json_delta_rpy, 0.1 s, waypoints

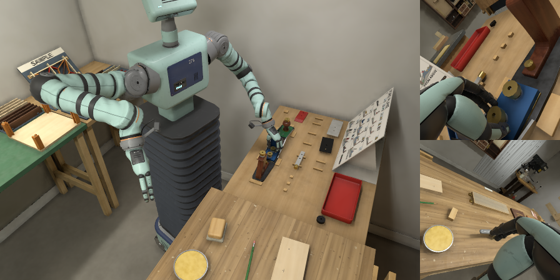R 397 -465 420, 0 0 -100, 87 -50 0, 81, tips 13 -10 103, 18 89 104, 3 90 105. L 346 278 40, 0 -1 -100, -100 6 0, 27, tips 16 -19 104, 20 -59 106, 4 -58 105. Base. Camera 972 -768 1081, -55 54 -63, 72 69 -5

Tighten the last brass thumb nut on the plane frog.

{"right": {"position": {"x": -0.6, "y": -0.9, "z": 0.0}, "rotation": {"roll": 0.1, "pitch": 0.0, "yaw": 0.0}}, "left": {"position": {"x": -0.6, "y": 0.3, "z": 0.2}, "rotation": {"roll": 0.4, "pitch": -0.3, "yaw": 24.8}, "grip": 0.23, "thumb": {"thumb_x": -3.8, "thumb_y": -4.9, "thumb_z": 0.0}, "index": {"index_x": 0.0, "index_y": 6.1, "index_z": 0.0}, "middle": {"middle_x": 1.0, "middle_y": 3.6, "middle_z": 1.0}}, "base": {"forward": 0.1, "left": -0.6, "turn_left": 0.0}}
